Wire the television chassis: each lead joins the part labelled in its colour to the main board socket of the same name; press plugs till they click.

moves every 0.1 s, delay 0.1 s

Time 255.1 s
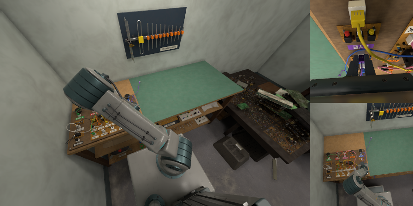C551 R453676373475580555409500459013e456549303

R500508499498500499500
R501509499
R501508499
R501505499499500499500
R501501499500500499510
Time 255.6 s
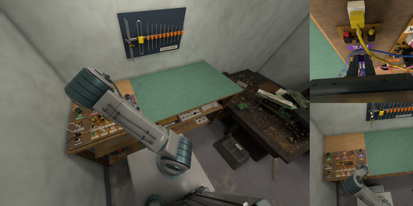C551 R453676373475580555409500459013e456550303

R501500499
hold
hold
R500499500
R501495497
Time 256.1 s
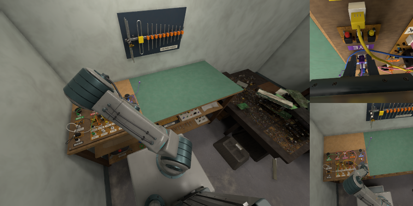C551 R453675372476580555409500459023e456549303

R503490494500499499500
R506481492500496496500
R506475492501493493500
R505472497502490490500
R503473502503488487500
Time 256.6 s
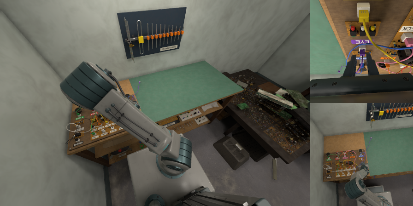C551 R455666369478581554413509452023e463541297

R502476510503486486500
R501479515503486485500
R502483520503486485500
R501486523503486485500
R501490525503486485500
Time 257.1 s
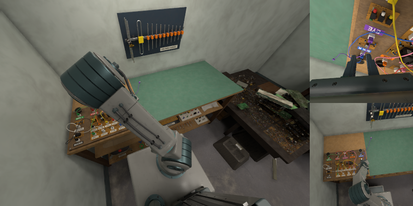C551 R456656377485583554432531433023e470535296

R501493526503486485500
R501496526503485485500
R501497527503485485500
R501498528503486485500
R501499527503486486500
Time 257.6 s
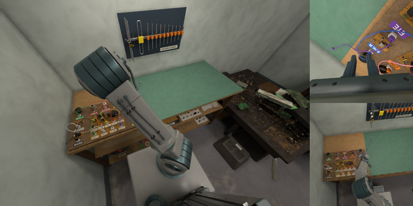C551 R456654390493583555462549422023e471536304

R501499527503486486500
R501499527503486485500
R501499527503486485500
R501500527503485485500
R501500527503485485500
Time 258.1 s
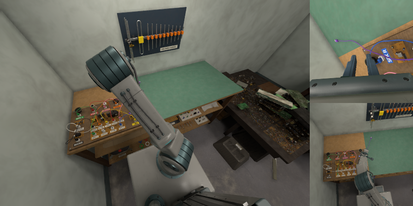C551 R457654404500581558496558419023e472540313

R501500527503486485500e501509517
R501500527503486486500e501510517
R501499528503486486500e500510516
R501499527503485485500e499511516
R501500527504486485500e499511515
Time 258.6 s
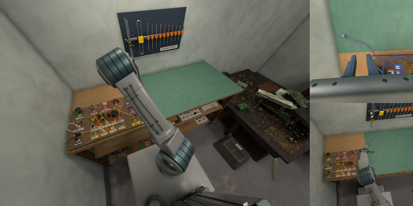C551 R457654419505577563535558427023e472545322

R501501527504486486500e498512515
R501501527503486486500e497513514
R501501527503485485500e497514514
R501502527503485485500e496515513
R501504527503486485500
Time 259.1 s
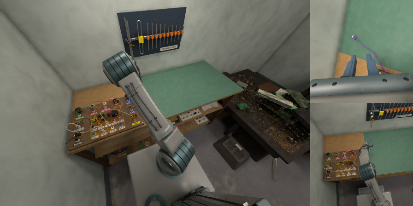C551 R457655431507572569563550441023e471551329

R500505527503486485500
R500507525503486485500
R501508525503485486500
R501511524503485486500
R500513523503485485500
